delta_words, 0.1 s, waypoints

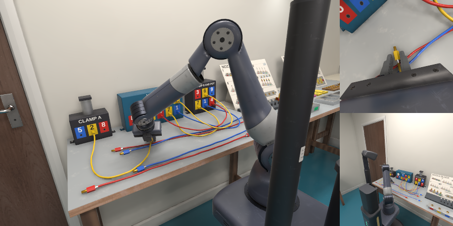R -112 377 761, 0 76 64, 100 0 0, 21. Base. Camera 398, -2 33 94, 100 7 0

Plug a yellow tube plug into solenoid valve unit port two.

R down 2 tipaway 0 B500500500
